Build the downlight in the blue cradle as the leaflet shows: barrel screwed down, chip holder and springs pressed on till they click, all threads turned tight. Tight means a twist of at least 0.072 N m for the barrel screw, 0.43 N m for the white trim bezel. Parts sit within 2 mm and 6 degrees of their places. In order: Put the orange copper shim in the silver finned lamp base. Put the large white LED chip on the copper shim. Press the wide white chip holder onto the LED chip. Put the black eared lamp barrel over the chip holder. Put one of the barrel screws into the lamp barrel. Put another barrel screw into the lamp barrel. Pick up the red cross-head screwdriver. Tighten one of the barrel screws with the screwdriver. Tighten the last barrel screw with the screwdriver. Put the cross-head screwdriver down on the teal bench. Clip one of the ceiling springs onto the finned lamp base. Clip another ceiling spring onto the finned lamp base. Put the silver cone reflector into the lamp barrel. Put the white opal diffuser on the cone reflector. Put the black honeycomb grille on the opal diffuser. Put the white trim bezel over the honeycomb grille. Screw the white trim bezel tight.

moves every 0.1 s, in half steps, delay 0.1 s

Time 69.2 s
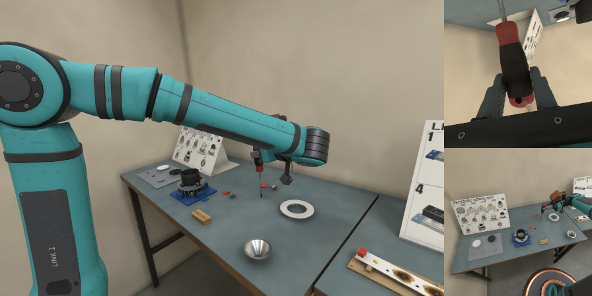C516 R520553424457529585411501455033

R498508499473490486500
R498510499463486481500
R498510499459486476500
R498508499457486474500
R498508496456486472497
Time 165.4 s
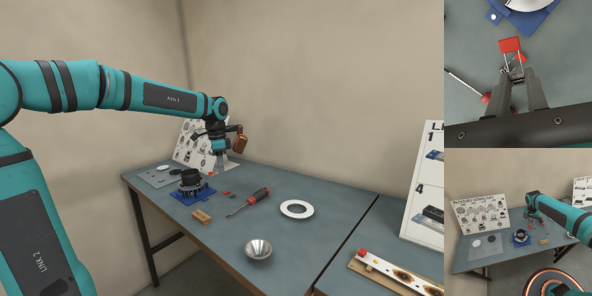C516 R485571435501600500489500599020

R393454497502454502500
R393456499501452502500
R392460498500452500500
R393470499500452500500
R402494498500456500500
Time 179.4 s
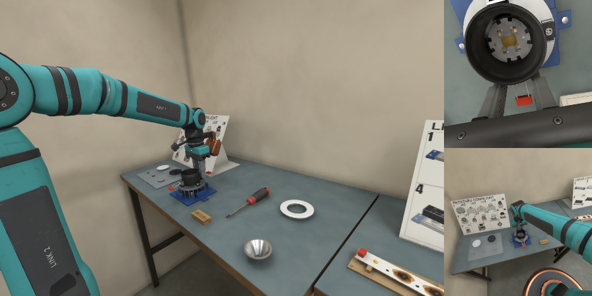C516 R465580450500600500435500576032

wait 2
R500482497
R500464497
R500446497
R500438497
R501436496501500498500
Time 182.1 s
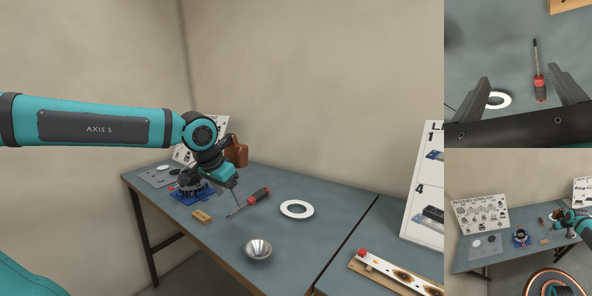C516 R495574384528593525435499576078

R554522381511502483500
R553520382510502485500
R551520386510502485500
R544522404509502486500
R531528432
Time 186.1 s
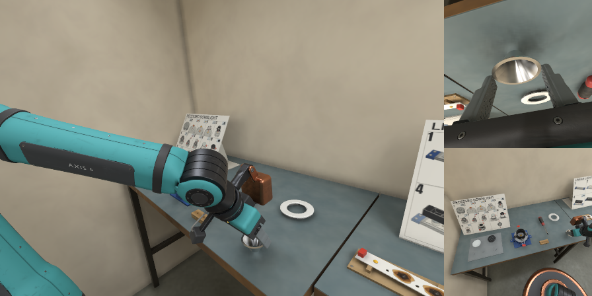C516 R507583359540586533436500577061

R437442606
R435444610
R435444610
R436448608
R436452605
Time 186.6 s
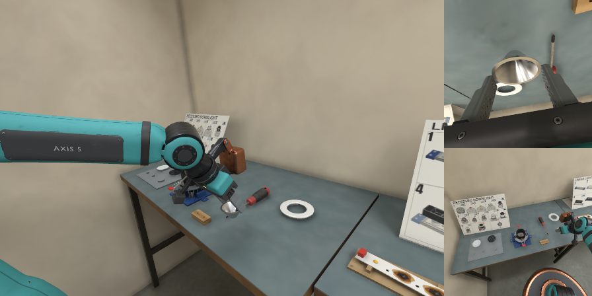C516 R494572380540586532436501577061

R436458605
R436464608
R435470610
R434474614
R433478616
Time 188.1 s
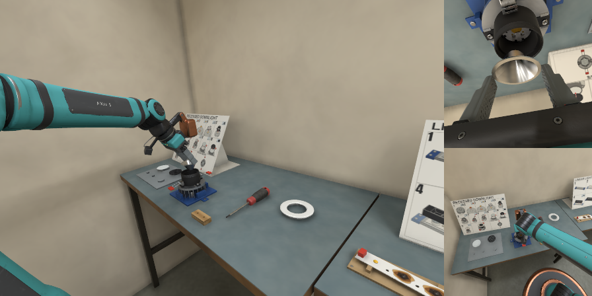C516 R458561443541585533436501577061

hold
hold
hold
R498508499
R497518497500500497500
R497528497
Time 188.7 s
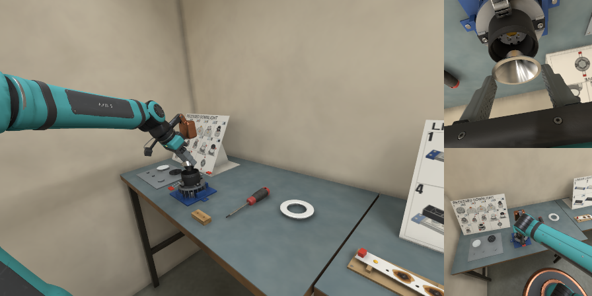C516 R457562444540585533436500577061

R497530497
R498530499
R498528499500500500511
R498520499
hold
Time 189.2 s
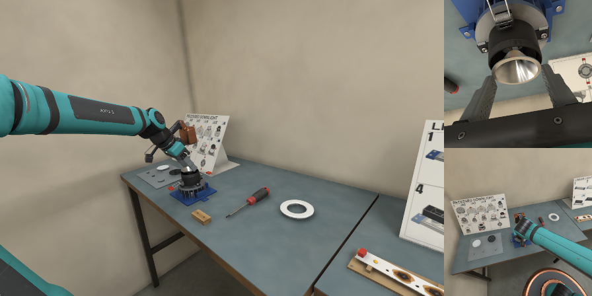C516 R457568444541585533436501577070

hold
hold
hold
R498490499
R496482502
R487476515500496500500
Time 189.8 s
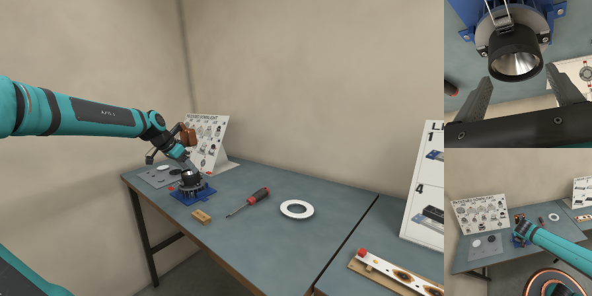C516 R457569444541585533436501577072

R473476535501494498506
R455482564501488498500
R439488587501484498500
R427490604501482498500
R423494611503482500500
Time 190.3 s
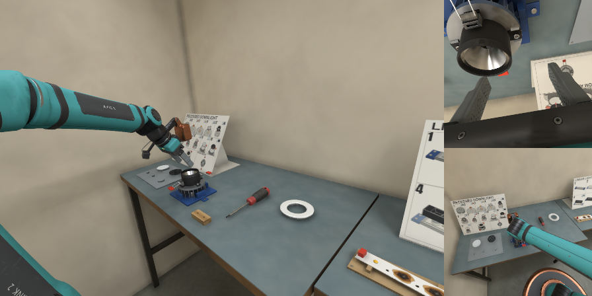C516 R450566454540584536431501573078

R420496614504480499500
R417502615504480499500
R417508616504480499500
R418514615503480500500
R420522614503480500500
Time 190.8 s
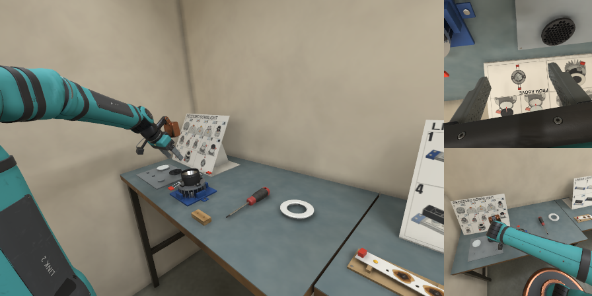C516 R434566477536583542423501563078

R420528612504480499500
R423538610504480499500
R423542609504480499500
R424548606504480499500
R424548605504480500500
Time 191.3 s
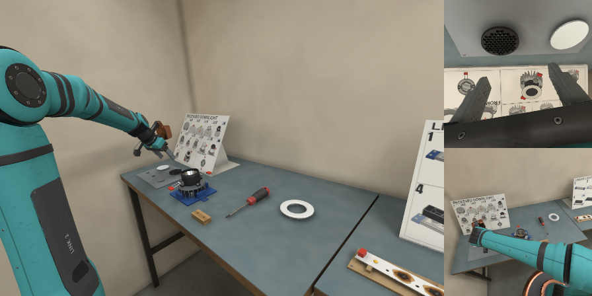C516 R417574502530582548414501551078

R430546597503482501500
R439542587503484501500
R456540562
R473536536503494501500
R487524515503496501500
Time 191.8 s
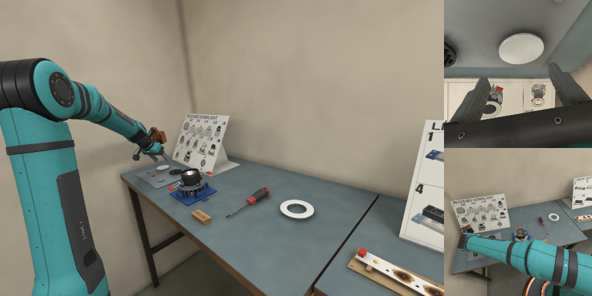C516 R406583518525582552410501543078

hold
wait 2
R499498498
hold
R499504498
R499514498
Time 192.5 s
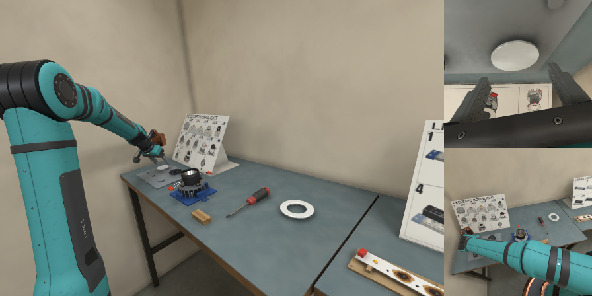C516 R405585519524581553409500542078

R498522501
R498526501
R499522498
hold
hold
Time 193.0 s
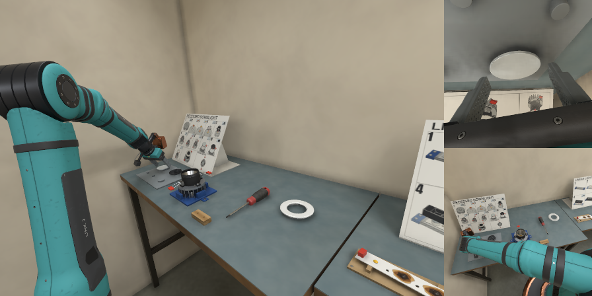C516 R405590519524581553409500542078

hold
R499498498500500500497
R499496498500500500496
hold
R499496498500500500497
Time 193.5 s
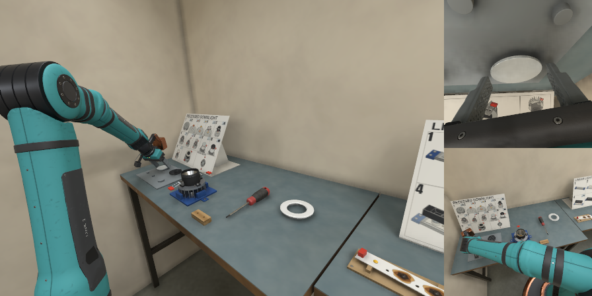C516 R405590519524581553409500542074

hold
R499498498502500499497
hold
R499498498500500500497
R501496497500500500500
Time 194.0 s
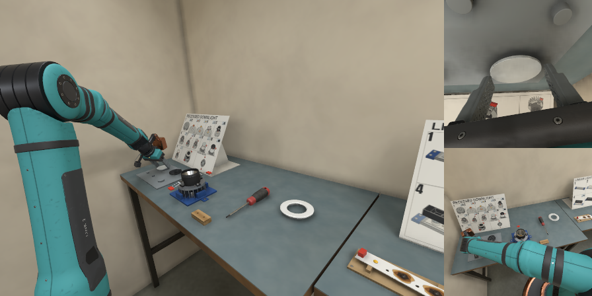C516 R405590519525581553409500542068

R499496498500500500497
hold
hold
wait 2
R497490499
R498482496
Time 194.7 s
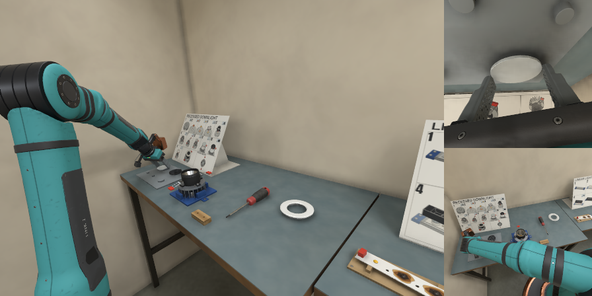C516 R406590519525581553409501542064

R508470483
R522462466
R540452440
R554446418
R565440402
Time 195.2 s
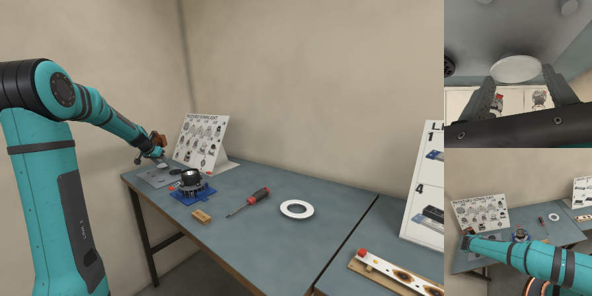C516 R409584514525581553409500542064

R569438396
R570440393
R572442392
R573448390
R574454389
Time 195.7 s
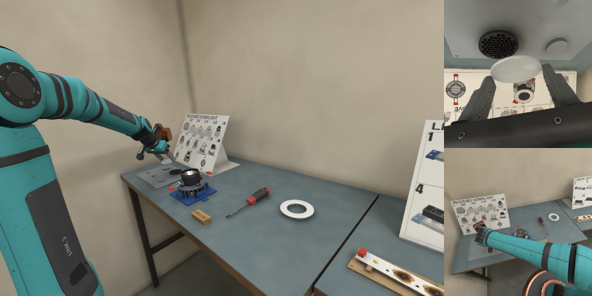C516 R422574495524581553409500542064

R575460386
R577466385
R576474384
R578480383
R578486383
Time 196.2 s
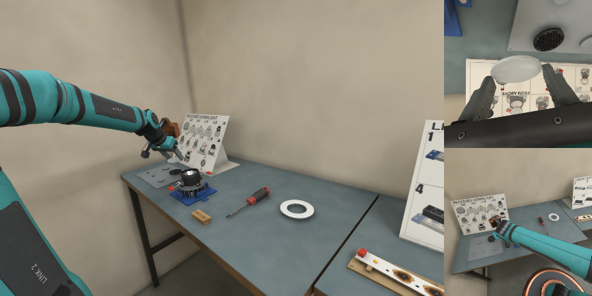C516 R437566473524581553409500542064

R578490383
R573494390
R566496399
R549506425
R534514449
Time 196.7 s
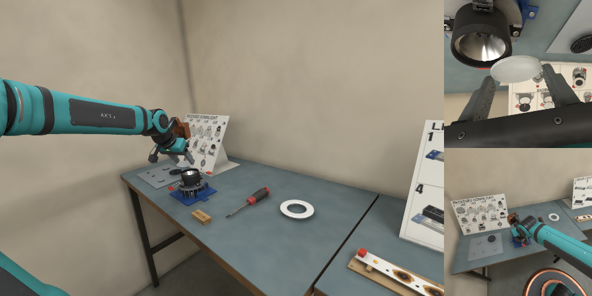C516 R453565449524581553409499542064

R517514475
hold
R500502496
hold
hold
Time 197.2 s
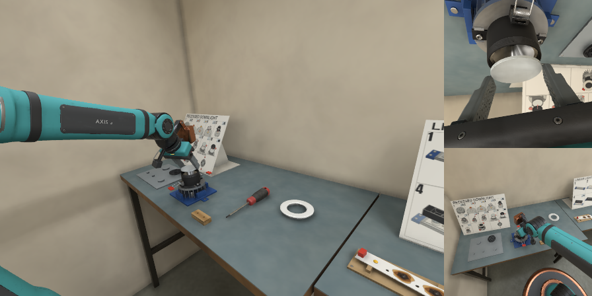C516 R457567444524581553409500542064

R499504498
R499510498
R499514498
R499514498499500498508
hold
hold
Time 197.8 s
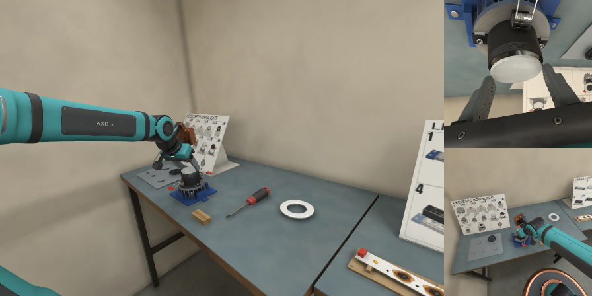C516 R457569444525581553409500542070

hold
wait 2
R497490499
R496482502
R490476516
R480476533500500500506
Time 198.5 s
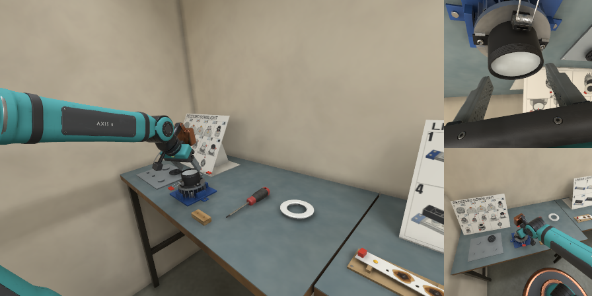C516 R457569444525581553409501542072

R466480560
R453486584
R443492601499498503500
R439498610
R437508613499496503500
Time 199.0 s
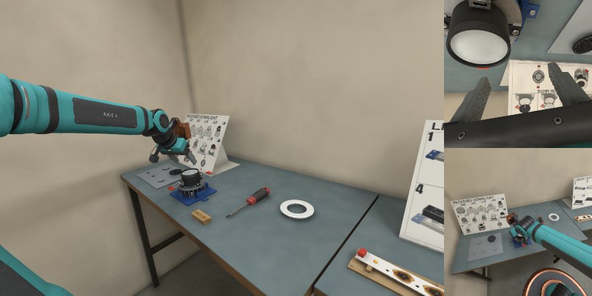C516 R450565456525581552409501542078

R435518613
R436532610
R438544607500496500500
R443554602
R445560599
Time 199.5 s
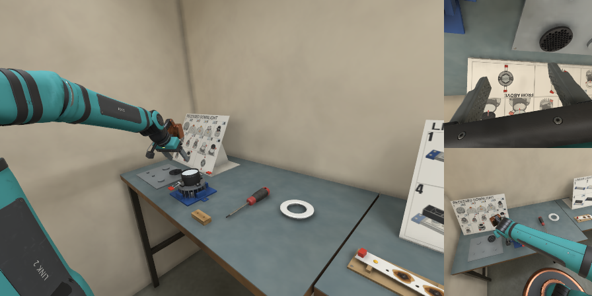C516 R438570479523582552409501540078

R449558588501498502500
R456552575
R469546550
R482538529
R492526512
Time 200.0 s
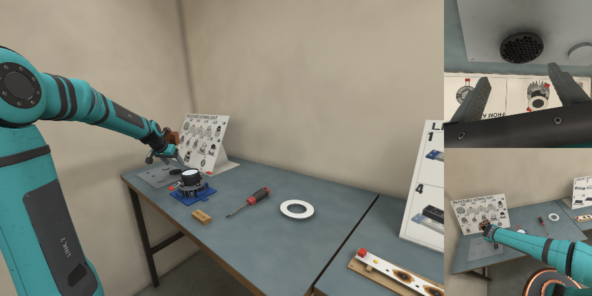C516 R428581496523583552408500539078

hold
hold
hold
hold
R497508499
R497520499500498500500
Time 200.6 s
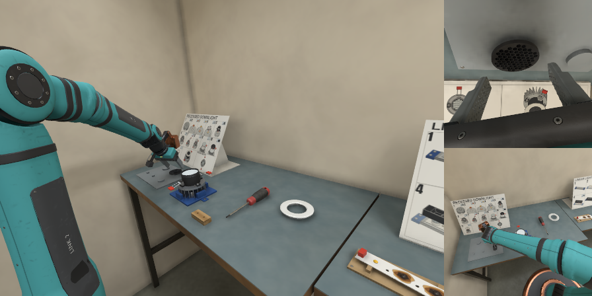C516 R427585498522582552408500539078

R497528499
R499526498
R499516498
hold
hold
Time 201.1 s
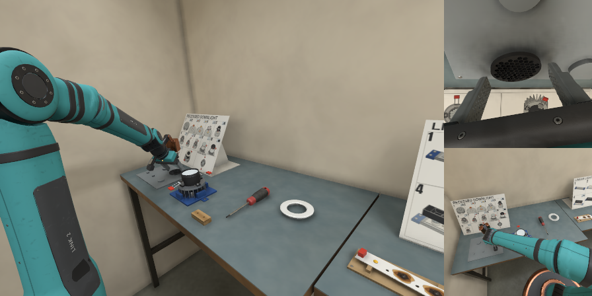C516 R427590498522582552408500538078

R499498498500500500497
R499498498500500500496
hold
R499498498500500500497
hold
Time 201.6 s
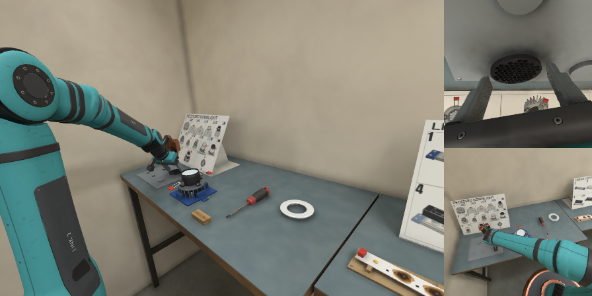C516 R427590498522582552408500538074

R499496498500500500497
hold
R501496497502500499497
hold
R501498497500500500497
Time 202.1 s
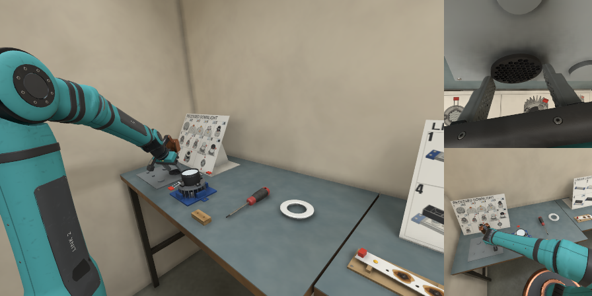C516 R427590498522583552408500538065

hold
hold
hold
hold
R499490498
R500482496
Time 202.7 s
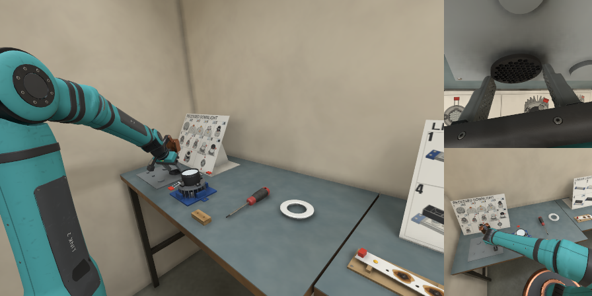C516 R427590498522583552408500538064

R507468484
R515458468
R528444447
R538436428
R546428412
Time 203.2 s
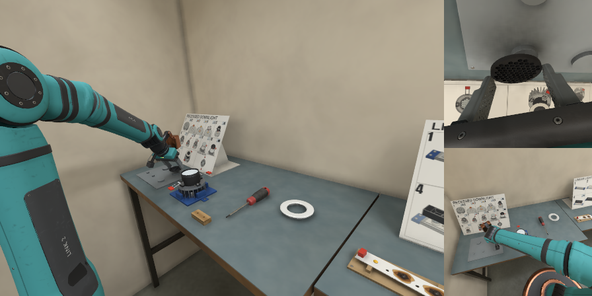C516 R430583493522583552408500538064

R549426404
R551428399
R554434395
R557446392
R560458389
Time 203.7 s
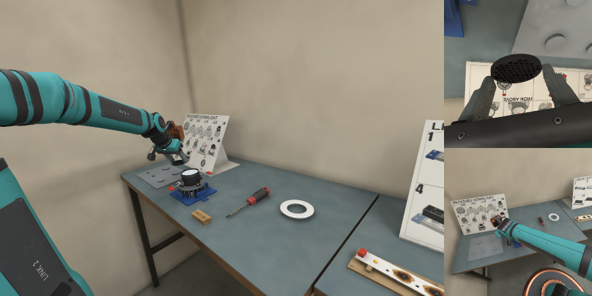C516 R440570474521582552408500538064

R561470386
R559480385
R557486390
R550494402
R538504428
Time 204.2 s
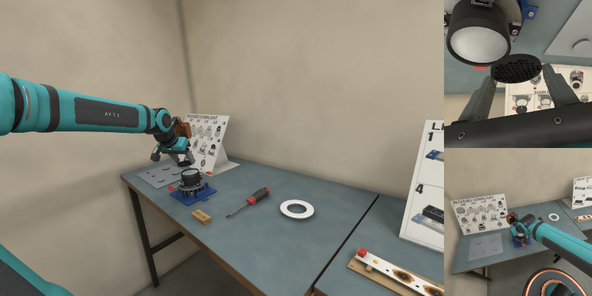C516 R452565452521582553407500538064

R523514452
R512516476
hold
hold
hold
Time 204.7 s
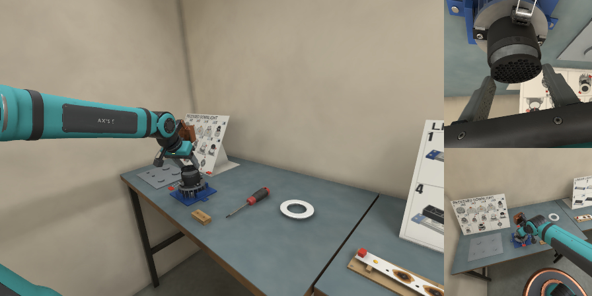C516 R457567444521582552408500538064

hold
R499504498
R499510498502502499500
R499514498
R497512499502500499508
R497508499
hold
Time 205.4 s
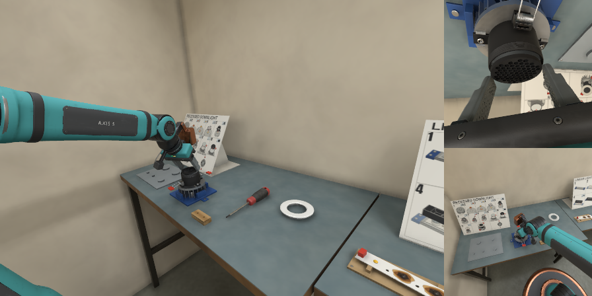C516 R457569444522582553408500539064

hold
hold
hold
R500490500
R501482497
R515476489496500502500
